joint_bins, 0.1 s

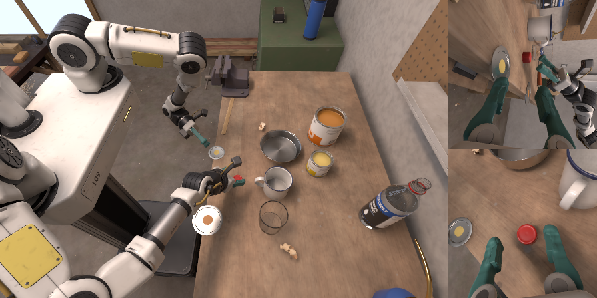R joints 51 118 63 108 -146 35 -152, 447 38 60, 42 55 -72, 79 -61 -1, 54. L joints 12 97 -18 112 -55 -107 -122, 326 186 46, 73 -64 -24, -5 -41 91, 36. Torso joints 866. Camera 483 -313 709, -10 58 -81, 99 9 -5

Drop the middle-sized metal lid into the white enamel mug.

128 128 128 128 128 128 128 191 140 136 132 117 119 128 135 128 128
